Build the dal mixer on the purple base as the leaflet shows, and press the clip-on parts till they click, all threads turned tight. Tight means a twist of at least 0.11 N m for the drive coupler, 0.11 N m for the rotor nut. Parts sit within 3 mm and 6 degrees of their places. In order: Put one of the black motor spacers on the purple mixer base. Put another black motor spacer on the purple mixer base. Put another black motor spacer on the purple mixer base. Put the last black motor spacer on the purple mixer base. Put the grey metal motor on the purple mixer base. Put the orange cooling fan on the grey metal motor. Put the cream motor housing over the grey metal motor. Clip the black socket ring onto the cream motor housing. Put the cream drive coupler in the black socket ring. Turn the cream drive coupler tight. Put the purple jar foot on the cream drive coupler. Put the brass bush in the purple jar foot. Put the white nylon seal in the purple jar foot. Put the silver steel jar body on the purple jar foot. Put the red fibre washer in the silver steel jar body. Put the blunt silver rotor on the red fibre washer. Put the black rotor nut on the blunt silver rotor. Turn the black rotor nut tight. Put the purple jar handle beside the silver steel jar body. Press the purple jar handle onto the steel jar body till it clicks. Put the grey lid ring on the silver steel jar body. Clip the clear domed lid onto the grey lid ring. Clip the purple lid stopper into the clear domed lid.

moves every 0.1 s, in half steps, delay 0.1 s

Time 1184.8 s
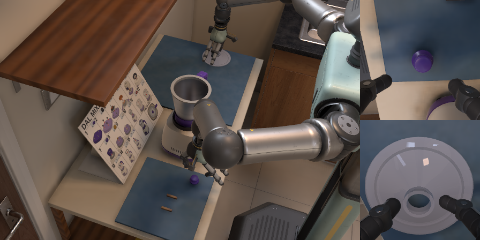C548 R560811648500600500450500413040t500470645i523602629m500528647r477600632e620706617 L530800462500600500409500542062t500541645i523397629m500462647r477397629e536690399

Rt500505500m500495500r500503497 Lt500495500m500505500
Rt500505500m500495500 Lt500495500m500505500
Rt500501500m500499500 Lt500499500m500501500
Rt500512496i500498502m500481493r500502498 Lt500492498i500502502m500513497r500502502
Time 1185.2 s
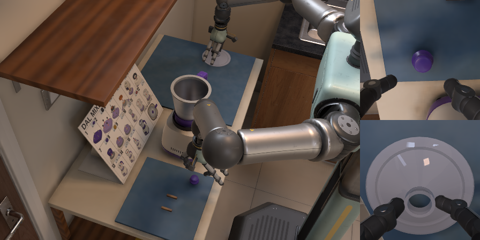C548 R560811648500600500450500413033t500474645i523602629m500524647r477599632e620706617 L530800462500600500409500542052t500536645i523397629m500466647r477397629e536690399

Rt500524490i500496504m500465483r500499501 Lt500498500i500499500m500502500r500499500
R502490497t500529487i500494505m500459477r500496503 Lt500495499i500501501m500507499r500501501
R502478497t500526488i500494505m500462480r500494504 Lt500500501i500500499m500496501r500500499
R499456484t500526489i500494505r500494504
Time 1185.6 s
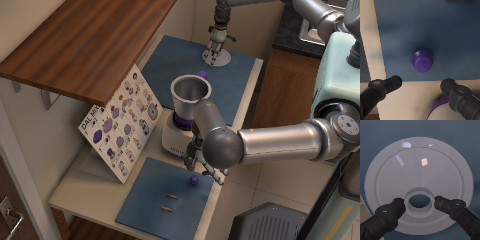C548 R560810648500600500450500413028t500476644i523598633m500522646r477596635e620706617 L530800462500600500409500542043t500533645i523398630m500472646r477398630e536690399

R494432464i500493505r500493504 Lt500501500i500498498r500498498
R489416436i500493505r500493504 Li500496496r500496496
R485416411i500494504r500493504 Li500496496r500496496
R481418396t500525490i500493504r500493504 Lm500499500
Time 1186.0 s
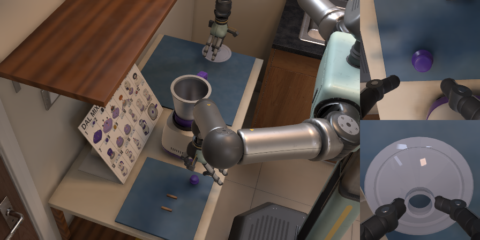C548 R558796638500600501450500413028t500476644i523590639m500522646r477587640e625699619 L530800462500600500409500542047t500533645i523400632m500469647r477400632e536690399

R479422395r500493504e488454489
R477418391i500495503r500493503e477440481
R477418391i500495502e471434475
R479418392e469430468
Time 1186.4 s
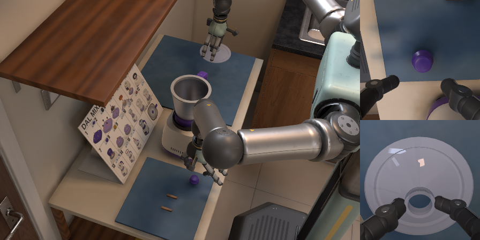C548 R552776612500600501450501413028t500476644i523583643m500522646r477578645e624685616 L530800462500600500409500542047t500533645i523401632m500468647r477401632e536690399

R480420393e467434464
R479420392i500497501e464432457
R479420392e464428450
R479420392e465428443
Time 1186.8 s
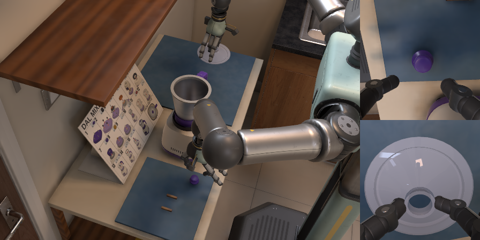C548 R548760590500600501450501413028t500476644i523579644m500522646r477577645e618670608 L530800462500600500409500542047t500533645i523401632m500468647r477401632e536690399

R479418392e465430438
R479420392497500500500e468436435
R478424389e467444432
R479430387e467444422
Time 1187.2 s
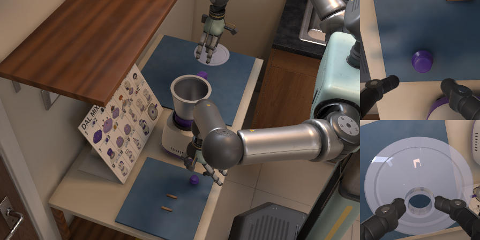C548 R543743566500600500450500413028t500476644i523578645m500522646r477577645e612656594 L530801462500600500409500542047t500533645i523401632m500468647r477401632e536690399

R479436382e464450416
R478452379e458470421
R477466373e452482419
R475480372e456480410
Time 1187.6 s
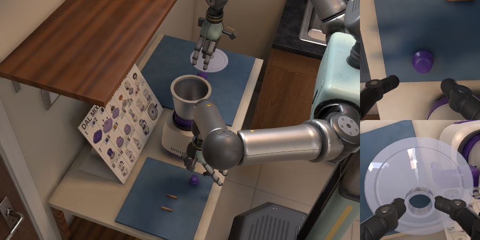C548 R538732540500600500450501413028t500476644i523578645m500522646r477577645e603647576 L530800462500600500409500542047t500533645i523401632m500468647r477401632e536690399

R476490375e460486408
R484498405e465498431
R493508448
R498510482
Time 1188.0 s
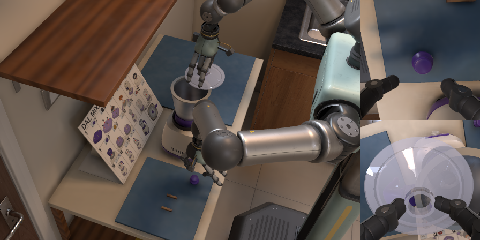C548 R534732520501600501450501413028t500476644i523578645m500522646r477577645e598645563 L529800461500600500409500542047t500533645i523401632m500468647r477401632e536690399

R503506500
hold
hold
hold
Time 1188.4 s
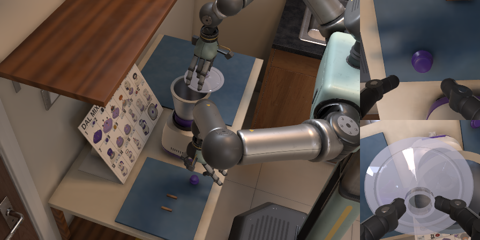C548 R534733519501600500450500413028t500476644i523578645m500522646r477577645e596646562 L530800462500600500409500542047t500533645i523401632m500468647r477401632e536690399

R503498500
hold
R504500505
hold
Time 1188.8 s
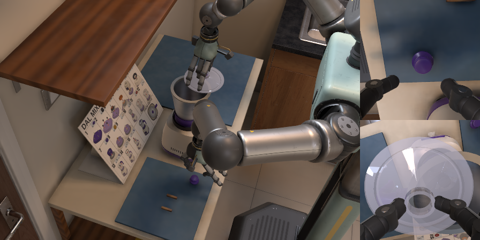C548 R534733519501600500450500413028t500476644i523578645m500522646r477577645e596646562 L530801462500600500409500542047t500533645i523401632m500468647r477401632e536690399

hold
R503498502
hold
R500498500
R491498491
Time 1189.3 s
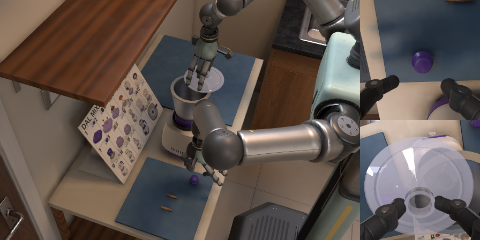C548 R533733519501600500450500413028t500476644i523578645m500522646r477577645e596646562 L530800462500600500409500542047t500533645i523401632m500468647r477401632e536690399

R478500482499500502500
R459502468498500503500
R446504459496500502500
R462506468
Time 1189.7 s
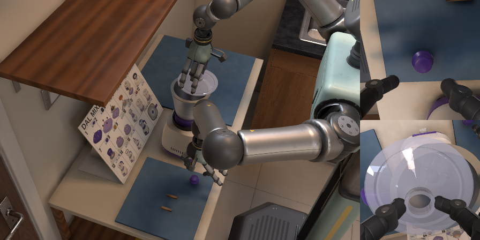C548 R524734513500600498450498413028t500476644i523578645m500522646r477577645e590649553 L530800462500600500409500542047t500533645i523401632m500468647r477401632e536690399

R486506485499500502500
R501502498
hold
hold
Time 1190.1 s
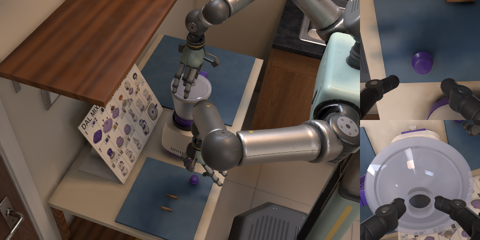C548 R522735511499600498450498413028t500476644i523578645m500522646r477577645e589651551 L530800462500600500409500542047t500533645i523401632m500468647r477401632e536690399

R502498501
hold
hold
R504502501
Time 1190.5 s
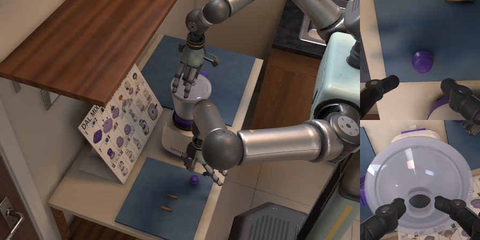C548 R522735510499600498450498413028t500476644i523578645m500522646r477577645e589651551 L529801462500600500409500542047t500533645i523401632m500468647r477401632e536690399

R506506502
R505508503
R503508502
R502508501
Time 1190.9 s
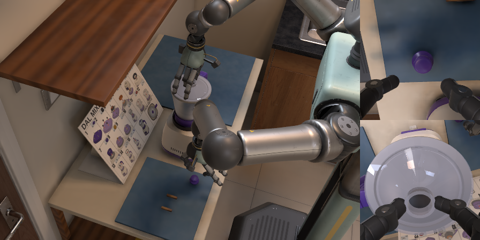C548 R522737511499600498450498413028t500476644i523578645m500522646r477577645e588652552 L530800462500600500409500542047t500533645i523401632m500468647r477401632e536690399

R503508500
R504498501
hold
hold
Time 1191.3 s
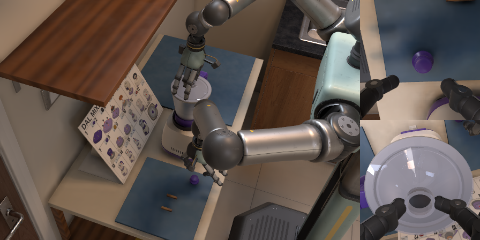C548 R522737510499600498450497413028t500476644i523578645m500522646r477577645e588652552 L530801462500600500409500542047t500533645i523401632m500468647r477401632e536690399

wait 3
R503500502t500523491m500465483
R503506502t500520493m500469487
R503512502t500518494m500472489
R503516502t500516495m500474490
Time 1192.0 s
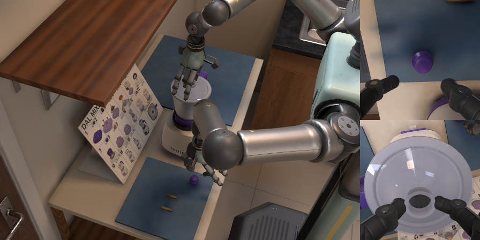C548 R522737510499600497450497413029t500476644i523578645m500522646r477577645e588652552 L530800462500600500409500542047t500533645i523401632m500468647r477401632e536690399

R503522502m500476491
R503526502t500515496m500477492
R503528502t500514496
Rm500478493
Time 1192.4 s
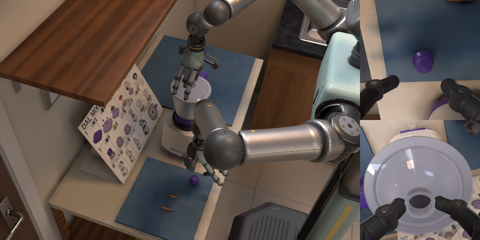C548 R522738510498600497450497414029t500476644i523578645m500523645r477577645e588652552 L530800462500600500409500542047t500533645i523401632m500468647r477401632e536690399

R502528501
R503528502t500513496
Rm500479493
R503528502
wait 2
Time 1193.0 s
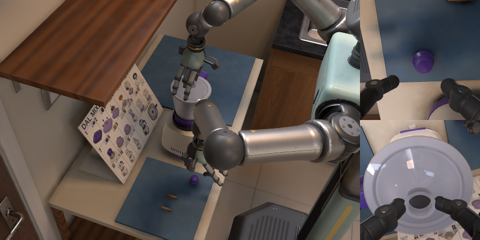C548 R522738510498600498450497414029t500476643i523578645m500523645r477577645e588652552 L530800462500600500409500542047t500533645i523401632m500468647r477401632e536690399

R503526502
R503520502
R503512502
R503504502
R504500501
R504498501t500513497m500479494
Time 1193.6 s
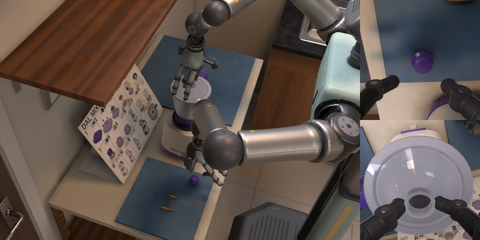C548 R522738510499600498450498413029t500475644i523578645m500523645r477577645e588652552 L529801462500600500409500542047t500533645i523401632m500468647r477401632e536690399

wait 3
Rt500509498m500486496
Rt500502499m500497499
Rt500499500m500501500
hold
Rt500499500
Rt500499500m500501500
Rt500496500i500502499m500504500r500502499
R503500502t500491500i500511495m500509500r500511495
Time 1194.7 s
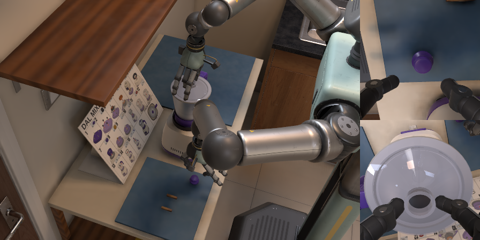C548 R522738510499600498450498413034t500473644i523578645m500525646r477577645e588652552 L530800462500600500409500542047t500533645i523401632m500468647r477401632e536690399

Ri500517491m500507500r500514492
Rt500495500i500516490r500516490
Ri500510492r500515490
Rr500511492
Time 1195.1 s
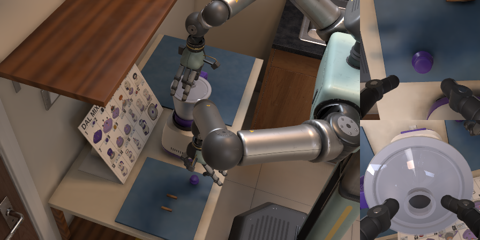C548 R522738510499600498450498413049t500466644i523595636m500532647r477593636e588652552 L530800462500600500409500542047t500533645i523401632m500468647r477401632e536690399

R503496502r500506495 L503498502500498500500
R504484501i500505496r500502498 L503496502500492500500
R505464503 L502494501500480500500
R510440510500498500500r500502498 L503494500500462500500
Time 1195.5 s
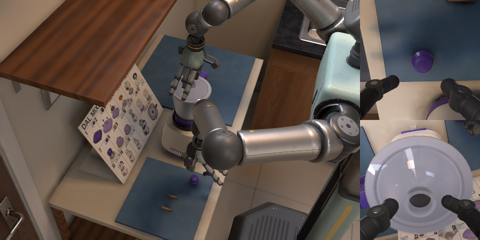C548 R522736511499600498450498413049t500466644i523595636m500533647r477599633e589651551 L530800462500600500407500538047t500533645i523401632m500468647r477401632e536690399

R523436526500494500500i500504497r500504496 L504496501500448500500
R545468561500486500500i500504497 L504498501500438500500
R563510594500480500500i500504496r500503498e545484588 L503500502500434500500
R571532611503476500500i500504497 L502500504500430500500
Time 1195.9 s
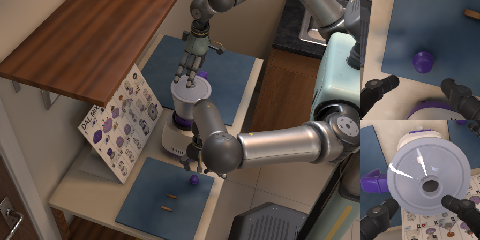C548 R528727519499600498457498410049t500466644i523599632m500533647r477599633e598645562 L530800461500600501400500498047t500533645i523401632m500468647r477401632e536692398

R573536608503476500500i500504496r500504496 L501500506500432500500e498506506
R570538601501478498500r500503498 L500500500498438499500
R568542597501478498500i500502498 L501500498500446500500
R566554594503480500500e550522575 L504500498500462500500
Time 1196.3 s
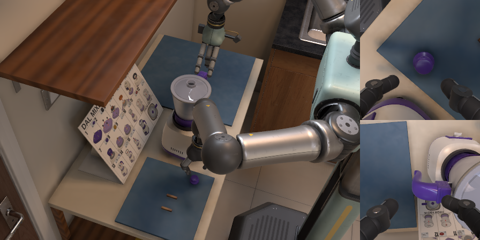C548 R541734540499600499471499404049t500466644i523602630m500533647r477602630e607645578 L530800462500600500410500456047t500533645i523401632m500468647r477401632e536693398

R561570587503482500500e542530569 L503500500500478500500
R552588576501484498500e521556571 L502498501500490500500
R542602565501486498500e507570569
R537610558501488498500e502580563
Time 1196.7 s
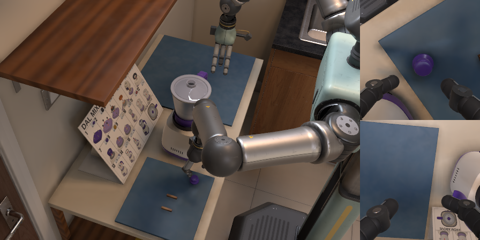C548 R555752560500600499486499401049t500466644i523603629m500533647r477601630e617657599 L530800462500600500421500439047t500533645i523401632m500468647r477401632e536694397

R538608554503488500500e506580558
R537602548502488501500e509582550
R535592544502490501500e510572541
R526564533502494501500e507550525
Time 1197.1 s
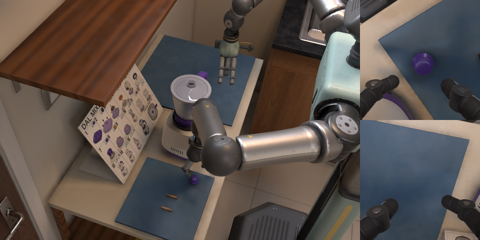C548 R562775572500600500495500400049t500466644i523603629m500533647r477601630e619674610 L530800462500600500421500439047t500533645i523401632m500468647r477401632e536694397

R514536518500496500500e502534514
R507516505
hold
R501498498502500501500
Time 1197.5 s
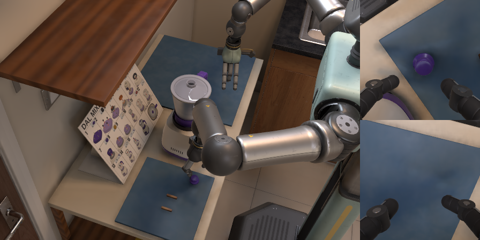C548 R565783575500600499498499400049t500466644i523603629m500533647r477601630e621679613 L530800462500600500421500439047t500533645i523401632m500468647r477401632e536694398

hold
hold
hold
hold
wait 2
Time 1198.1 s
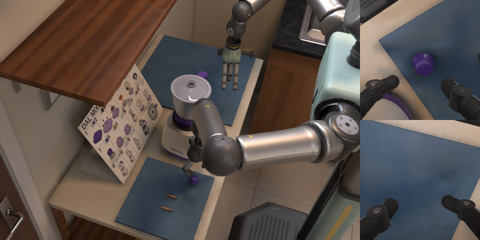C548 R565783575500600500498500400049t500466644i523603629m500533647r477601630e620679613 L530800462500600500421500439047t500533645i523401632m500468647r477401632e536694398

R501498498 L501506498
L500516497
R501498498 L498534496
L497546498
L497544498
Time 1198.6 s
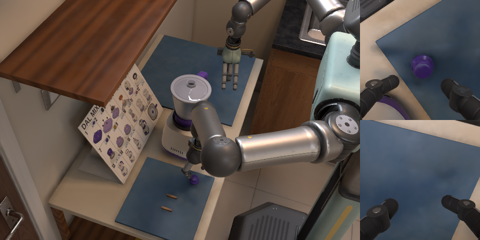C548 R565783575500600500498500400049t500466644i523603629m500533647r477601630e620678613 L529806462500600500421500439047t500533645i523401632m500468647r477401632e535698399

L500534497
L501522498
L503510500
L503502500
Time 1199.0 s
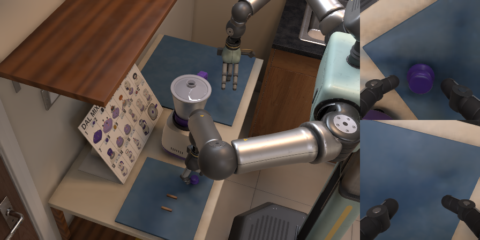C548 R565783575500600500498500400049t500466644i523603629m500533647r477601630e620678613 L528812462500600500421500439047t500533645i523401632m500468647r477401632e535702400

hold
hold
hold
Lt500497500i500496497m500503500r500496497
Lt500493500m500507500
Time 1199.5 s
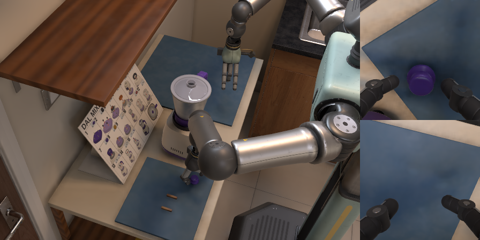C548 R565783575500600500498500400049t500466644i523603629m500533647r477601630e620678613 L529813462500600500421500439047t500533645i523401632m500469647r477400632e535702400

Lt500490500m500510500
Lt500488500m500511500
Lt500497500m500505499
Lt500486496i500503502m500522492r500503503
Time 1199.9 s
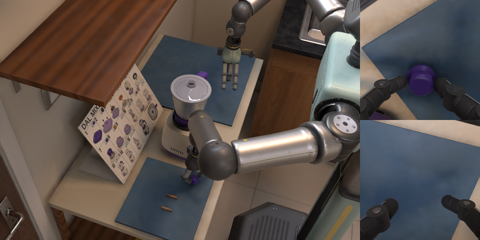C548 R565783575500600500498500400049t500466644i523603629m500533647r477601630e620678613 L529813462500600500421500439026t500523645i523398629m500479646r477397629e535702400

Lt500499500i500500499m500502500r500500499
Lt500495499i500499500m500505499r500501500
Lt500481493i500502502m500525489r500503502
Lt500469484i500504503m500542473r500505504
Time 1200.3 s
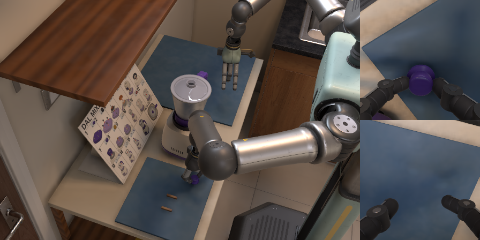C548 R565783575500600500498500400049t500466644i523603629m500533647r477601630e620678613 L529813462500600500421500439021t500521644i523398630m500482646r477400630e535702400

L501492498t500468482i500506505m500544469r500506504
L501482498t500469484i500506505m500544471r500506505
L502458501t500471486i500506505m500542474r500507504e502474497
L501430506t500472486i500507505r500506504e505456493
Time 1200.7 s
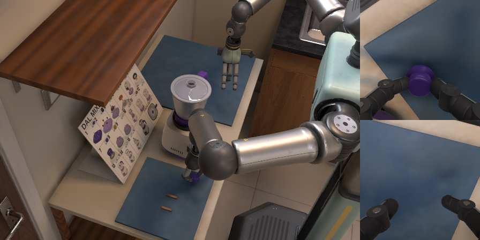C548 R565783575500600500498500400049t500466644i523603629m500533647r477601630e620678613 L529810462500600500421500439019t500519643i523405635m500482645r477406635e535701399

L499404512t500473487i500507504m500541475r500507504e507444497
L499388519i500507504r500505503e508440506
L499378526i500507504r500505503e510434510
L499376529i500507504r500504503e516416519
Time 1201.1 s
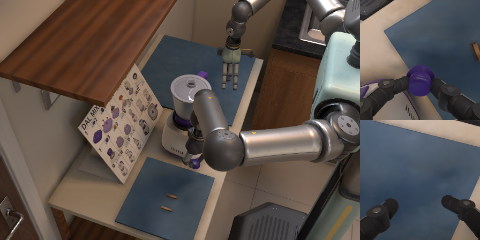C548 R565783575500600500498500400049t500466644i523603629m500533647r477601630e620678613 L528789465500600500421500439019t500519643i523413640m500482645r477413640e537690398

L498378528i500507504r500504502e523406523
L496374527i500506503r500504503e530400526
L497376525r500505503e538402529
L497376525e542410530
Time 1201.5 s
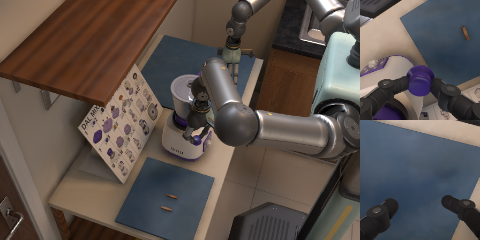C548 R565782575500600500498500400049t500466644i523603629m500533647r477601630e620678612 L527759472500600500421500439019t500519643i523421645m500482645r477418643e544665403

L496382537r500504502e543416543
L493392554e539424562
L488406575
L487424594e524456605
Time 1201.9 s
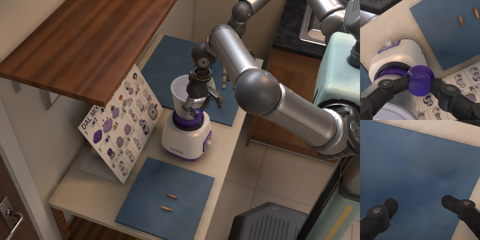C548 R565782575500600500498500400049t500466644i523603629m500533647r477601630e620679612 L525735483500600501421500439019t500519643i523422645m500482645r477422645e553649414

L485444607e526464619
L485464607e522482621
L488480590
L492492560
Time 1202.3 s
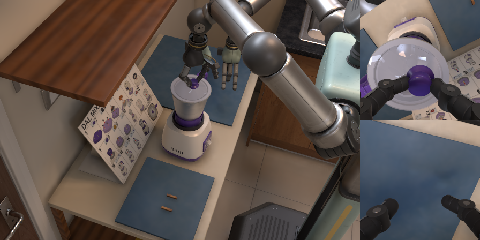C548 R565783576500600500498500400049t500466644i523603629m500533647r477601630e620679612 L522726506500600500421500439019t500519643i523422645m500482645r477422645e558644438

L495496531
hold
hold
Lt500474488
